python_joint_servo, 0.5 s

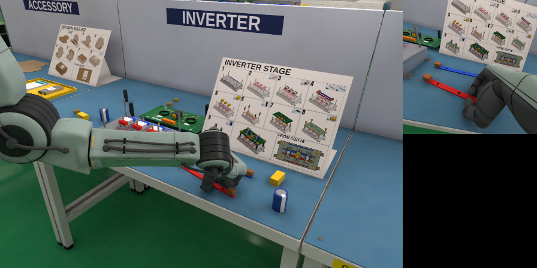R joints 47 10 73 40 -66 -39, 519 -245 -2, 7 36 -93, 98 -20 0, 2, tips 22 39 128, 25 67 131, 8 53 83, -13 49 74. Torso joints 763. Base. Camera -74 -586 517, 74 48 -46, 54 -84 0
arm.servo_j([0.823, 0.167, 1.280, 0.700, -1.152, -0.687])
arm.gripper.move(0.002)
arm.move_thumb(0.022, 0.039, 0.128)
arm.move_index(0.025, 0.067, 0.131)
arm.move_middle(0.008, 0.053, 0.083)
arm.move_ring(-0.013, 0.049, 0.074)
torso.move(0.763)
base.move(0.000, 0.000, 0.000)

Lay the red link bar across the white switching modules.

arm.servo_j([0.797, 0.128, 1.553, 0.644, -1.323, -0.520])
arm.gripper.move(0.000)
arm.move_thumb(0.023, 0.047, 0.125)
arm.move_index(0.026, 0.059, 0.127)
arm.move_middle(0.008, 0.054, 0.077)
arm.move_ring(-0.013, 0.051, 0.068)
